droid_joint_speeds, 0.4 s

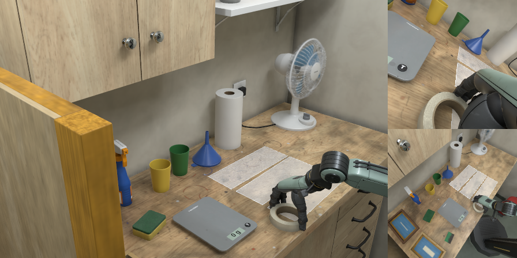R joints -73 -18 119 -25 -73 43, 246 320 25, 0 0 -100, 85 53 0, 105, tips 20 -4 149, 27 119 150, 5 120 150, -16 115 145. Torso joints 824. Camera -808 620 842, 90 -1 -44, -1 -100 0

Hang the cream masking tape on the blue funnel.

[0.06, 0.06, 0.11, 0.05, -0.14, -0.13, 0.23, 0.000, 0.005, -0.002, -0.002, -0.008, -0.001, 0.000, -0.010, 0.000, 0.000, -0.004, 0.000, 0.000]
